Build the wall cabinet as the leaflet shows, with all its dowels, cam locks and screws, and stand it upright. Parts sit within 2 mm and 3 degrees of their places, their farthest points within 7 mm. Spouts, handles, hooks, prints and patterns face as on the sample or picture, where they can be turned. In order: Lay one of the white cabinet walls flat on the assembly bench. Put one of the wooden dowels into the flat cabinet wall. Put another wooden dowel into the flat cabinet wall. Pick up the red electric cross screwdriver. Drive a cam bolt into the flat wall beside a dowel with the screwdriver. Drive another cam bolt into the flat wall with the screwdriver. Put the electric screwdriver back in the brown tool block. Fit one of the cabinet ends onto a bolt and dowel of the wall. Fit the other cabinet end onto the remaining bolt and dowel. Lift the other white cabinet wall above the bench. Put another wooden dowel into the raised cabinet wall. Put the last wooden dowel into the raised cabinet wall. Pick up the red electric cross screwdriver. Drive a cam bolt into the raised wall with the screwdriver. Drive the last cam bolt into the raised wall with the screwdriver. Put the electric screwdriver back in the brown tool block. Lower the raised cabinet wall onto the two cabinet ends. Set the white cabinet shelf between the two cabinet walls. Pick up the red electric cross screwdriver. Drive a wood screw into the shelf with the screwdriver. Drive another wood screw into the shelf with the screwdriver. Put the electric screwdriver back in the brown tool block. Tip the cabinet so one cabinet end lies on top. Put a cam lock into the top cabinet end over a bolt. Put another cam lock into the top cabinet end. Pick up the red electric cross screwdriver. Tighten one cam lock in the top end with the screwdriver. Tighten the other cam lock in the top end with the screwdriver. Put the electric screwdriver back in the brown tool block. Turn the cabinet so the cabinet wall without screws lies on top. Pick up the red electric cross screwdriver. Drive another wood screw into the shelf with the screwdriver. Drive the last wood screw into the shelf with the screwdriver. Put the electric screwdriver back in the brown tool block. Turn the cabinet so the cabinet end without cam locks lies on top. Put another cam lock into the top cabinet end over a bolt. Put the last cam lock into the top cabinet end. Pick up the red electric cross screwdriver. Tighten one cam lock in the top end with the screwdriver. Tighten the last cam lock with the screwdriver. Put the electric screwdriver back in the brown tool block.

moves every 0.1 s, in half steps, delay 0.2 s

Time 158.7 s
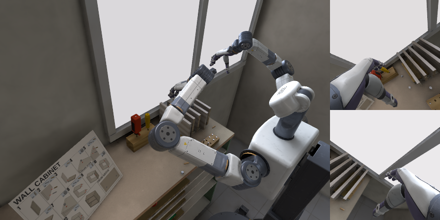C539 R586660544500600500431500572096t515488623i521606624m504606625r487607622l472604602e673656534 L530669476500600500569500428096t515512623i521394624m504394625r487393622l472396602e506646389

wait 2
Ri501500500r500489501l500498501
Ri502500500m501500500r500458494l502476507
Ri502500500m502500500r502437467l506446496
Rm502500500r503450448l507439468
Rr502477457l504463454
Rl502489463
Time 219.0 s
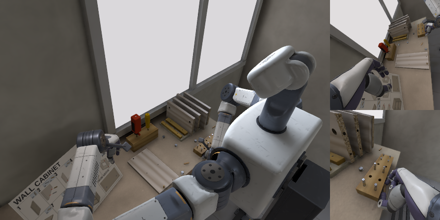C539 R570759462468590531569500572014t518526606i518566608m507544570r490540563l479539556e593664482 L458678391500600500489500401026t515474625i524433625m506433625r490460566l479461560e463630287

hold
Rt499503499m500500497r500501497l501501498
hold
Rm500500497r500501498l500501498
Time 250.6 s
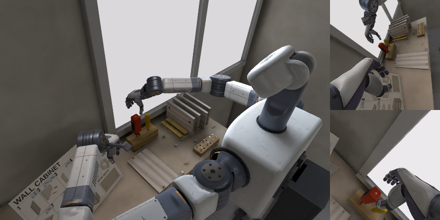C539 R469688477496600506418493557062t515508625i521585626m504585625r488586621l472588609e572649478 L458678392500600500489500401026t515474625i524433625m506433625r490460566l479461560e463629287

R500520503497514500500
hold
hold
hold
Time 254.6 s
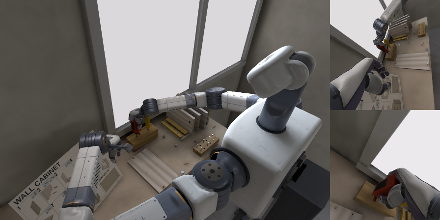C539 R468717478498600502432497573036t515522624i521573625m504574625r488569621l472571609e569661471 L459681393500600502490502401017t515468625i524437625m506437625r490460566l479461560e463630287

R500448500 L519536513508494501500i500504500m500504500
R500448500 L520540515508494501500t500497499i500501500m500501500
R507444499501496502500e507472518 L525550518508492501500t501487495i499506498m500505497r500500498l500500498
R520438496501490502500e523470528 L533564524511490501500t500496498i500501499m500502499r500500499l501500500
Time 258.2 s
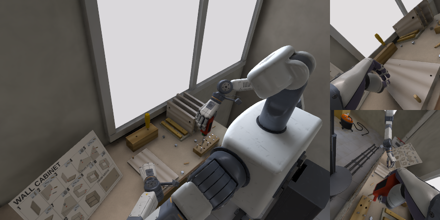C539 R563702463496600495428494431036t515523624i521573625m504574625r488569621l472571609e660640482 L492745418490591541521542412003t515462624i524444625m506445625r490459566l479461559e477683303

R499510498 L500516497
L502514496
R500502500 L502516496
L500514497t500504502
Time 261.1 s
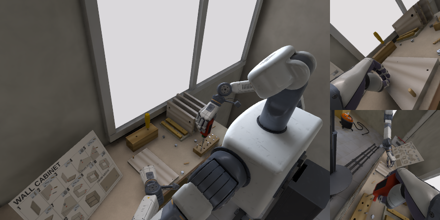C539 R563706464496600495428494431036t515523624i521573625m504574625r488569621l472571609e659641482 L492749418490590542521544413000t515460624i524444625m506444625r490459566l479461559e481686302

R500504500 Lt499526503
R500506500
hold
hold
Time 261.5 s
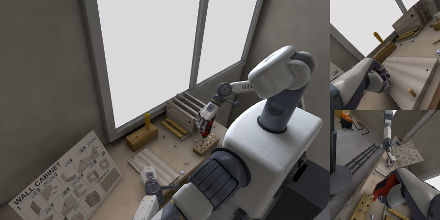C539 R563707464496600496428494431036t516523624i521573625m504574625r488569621l472571609e659641482 L492749418490590542521544413002t515461624i524444625m506444625r490459566l479461559e480686302

Lt500523503
hold
hold
R498504501500500500500
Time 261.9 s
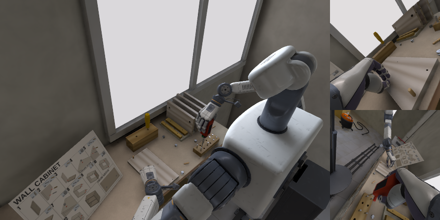C539 R563707464495600496428494431036t516523624i521574625m504574624r488569621l472571609e659641482 L492749418490590542521544413003t515462624i524444625m506444625r490459566l479461559e480686302

R498502501
R500500500 Lt500522504
R500498500
R498494501
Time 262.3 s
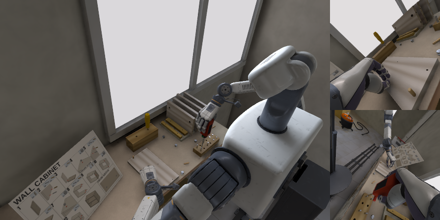C539 R563707464495600496428493431036t516523624i521574625m504574624r488569621l472571609e659641482 L492749418490590542521544413003t515462624i524444625m506444625r490459566l479461559e480686302

R497488500 Lt500521503
R496482501
R497476500
R497472500
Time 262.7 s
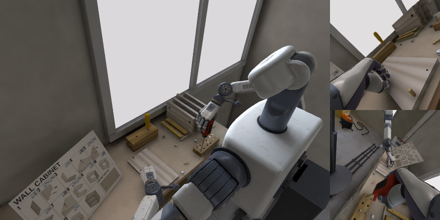C539 R564705464495600496428494431036t516523624i521574625m504574625r488569621l472571609e660641482 L492749418490590542521543412003t515462624i524444625m506444625r490459566l479461559e480686302

R497468500 Lt499520504
R498466501t502534487
R498468501
R498480501
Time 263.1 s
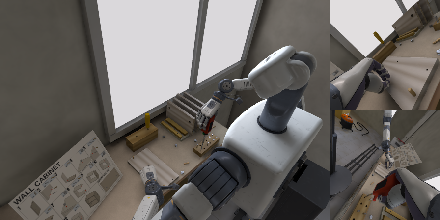C539 R564700464495600496428494431036t516523624i521574625m504574625r488569621l472571609e660640481 L492749418490590542521543412002t515462624i524444625m506444625r490459566l479461559e480686302

hold
hold
Lt499520503
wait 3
R494500502e495492504
Re497496503
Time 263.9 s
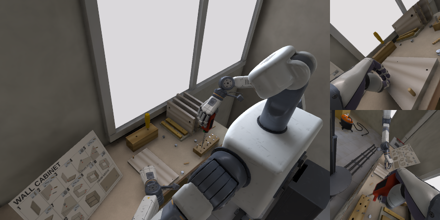C539 R564697464495600496428494431036t516523624i521574625m504574625r488569621l472571609e661639481 L492749418490590542521543412002t515461624i524444625m506444625r490459566l479461559e480686302

Lt499520503
hold
hold
R478502480
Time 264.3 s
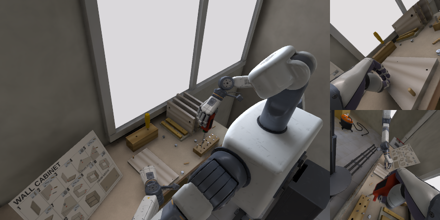C539 R563697464495600496428494431036t516523624i521574625m504574625r488569621l472571609e661638482 L492749418490590542521543412002t515461624i524444625m506444625r490459566l479461559e480686302

R456504456502500499500
R435508434
R426508427502500499500e422526531 Lt500520503
R422508419502500499500
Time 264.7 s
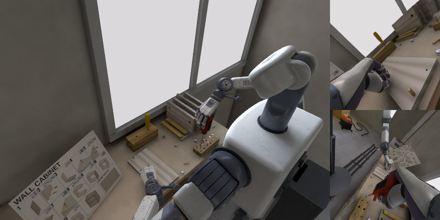C539 R560697460496600496428494431036t516523624i521574625m504574625r488569621l472571609e657640483 L492749418490590542521543412002t515461624i524444625m506444625r490459566l479461559e480686302

R422506419
R424508418502500499500
R424508418
R422508419502500499500
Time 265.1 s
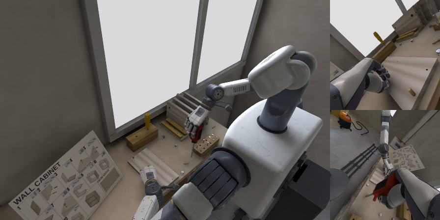C539 R545699445497600497428496431036t516523624i521574625m504574625r488569621l472571609e640646489 L492749418490590542521543412002t515461624i524444625m506444625r490459566l479461559e480686302

R422508419e385528500
R425510419502500499500e383524491
R430512425e391526482
R448520444e424526480 Lt499519503
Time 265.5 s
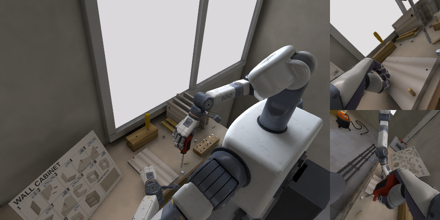C539 R531701428498600498428497431036t516523624i521574625m504574625r488569621l472571609e617653490 L492749418490590542521543412002t515461624i524444625m506444625r490459566l479461559e480686302

R470526470e462522485
R488522489e486512493
Re497506497
hold
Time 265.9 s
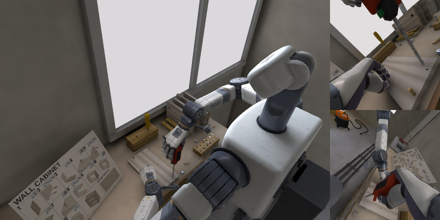C539 R520705417499600499428498431036t516523624i521574625m504574625r488569621l472571609e601658487 L492750418490590542521543412002t516461623i524444625m506444625r490459566l479461559e480686302

hold
hold
R501502504
R505504506 Lt499519504
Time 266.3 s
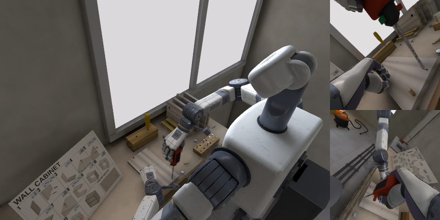C539 R520707417498600499428498431036t516523624i521574625m504574625r488569621l472571609e600658487 L492749418490590542521543412002t515461623i524444625m506444625r490459566l479461559e480686302

R505506506
hold
hold
hold
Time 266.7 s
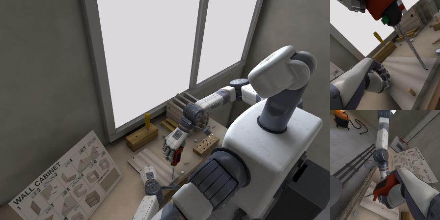C539 R521707417498600499428498431036t516523624i521574625m504574625r488569621l472571609e602659487 L492749418490590542521543412002t515461624i524444625m506444625r490459566l479461559e480686302

R498500501
R498502501t501534488m501487496
hold
hold
R497500500
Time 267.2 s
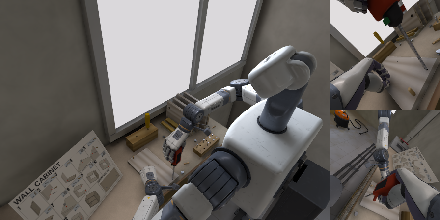C539 R521708417498600499428498431036t515523624i521574625m504574625r488569621l472571609e602659487 L492749418490590542521543412002t515461624i524444625m506444625r490459566l479461559e480686302

hold
Lt500519503
R497500503
R497502503
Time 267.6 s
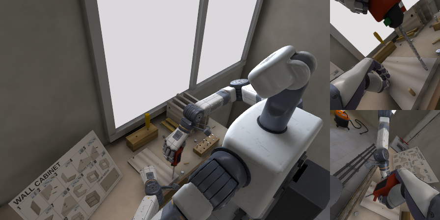C539 R521708417498600499428498431036t515523624i521573625m504574625r488569621l472571609e602659487 L492749418490590542521543412002t515461624i524444625m506444625r490459566l479461559e480686302

hold
hold
hold
hold
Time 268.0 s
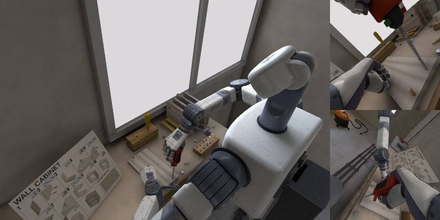C539 R521708417498600499428498431036t515523624i521573625m504574625r488569621l472571609e602659487 L492749418490590542521543412002t515461624i524444625m506444625r490459566l479461559e480686302

R498500501t503534488i500484497m500487496
R498502501500506500500 Lt499519504
R498502501500514500500
R498502501500524500500
R498504501500534500500
R498504501502538499500
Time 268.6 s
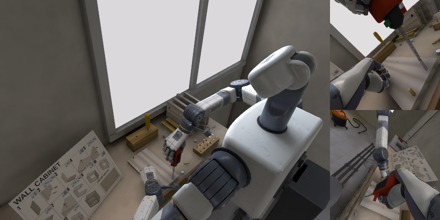C539 R521708417498600499425498434036t515523624i521573625m504574625r488569621l472571609e602660487 L492749418490590542521543412001t515461624i524444625m506444625r490459566l479461559e480686302

R499502498500540500500
R497502500500542500500
R497502500499540498500
R497502500499526498500
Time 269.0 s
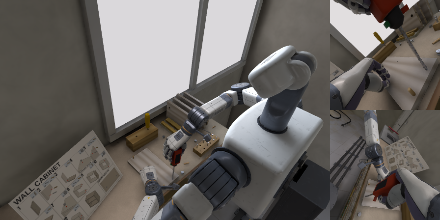C539 R521709417498600500411498454036t515523624i521573625m504574625r488569621l472571609e604664485 L492749418490590542521543412001t515461624i524444625m506444625r490459566l479461559e480686302

hold
hold
hold
R497500505
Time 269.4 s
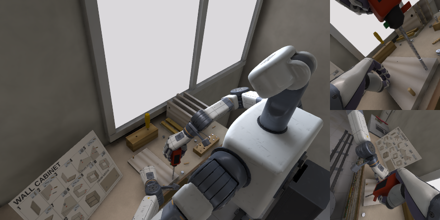C539 R521708417498600500404498472036t515523624i521573625m504574625r488569621l472571609e604668483 L492749418490590542521543412001t515461624i524444625m506444625r490459566l479461559e480686302

R495500507500496500500
R495500507500484500500 Lt499520503
R497500503500470500500t504534488
R497500503500462500500e496464517
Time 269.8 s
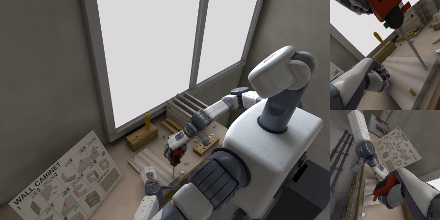C539 R521708417498600500404498471036t515523624i521573625m504574625r488569621l472571609e604668483 L492749418490590542521543412001t515461624i524444625m506444625r490459566l479461559e480686302

R497500503500460500500
R497500503500460500500
R497500503499462498500
R497500503499474498500
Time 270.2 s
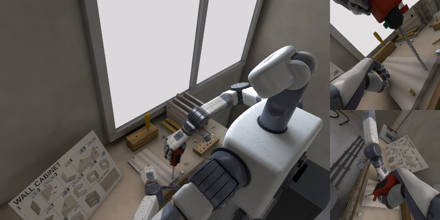C539 R521708417498600500414498450036t516523624i521574625m504574625r488569621l472571609e603662486 L492749418490590542521543412002t515461624i524444625m506444625r490459566l479461559e480686302

R497502503500490500500
R498504501500514500500
R500502500500530500500 Lt500520503
R500502500499540498500
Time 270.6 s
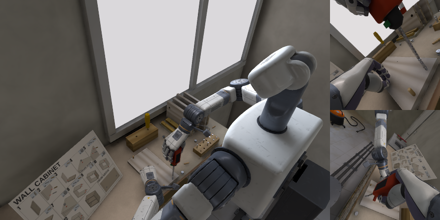C539 R521709418498600499424498435036t516523624i521574625m504574625r488569621l472571609e602659487 L492749418490590542521543412002t515461624i524444625m506444625r490459566l479461559e480686302

R498502501500542500500
R497502500500542500500
R497502500500538500500
R497502500498524501500
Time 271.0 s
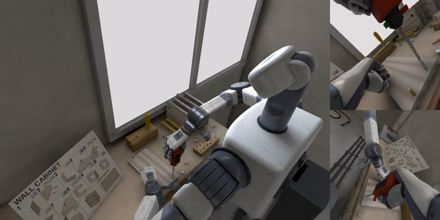C539 R521709418498600500411498455036t516523624i521574625m504574625r488569621l472571609e604663485 L492749418490590542521543412002t515461624i524444625m506444625r490459566l479461559e480686302

R498502501500510500500
R498502501 Lt499520503
hold
hold
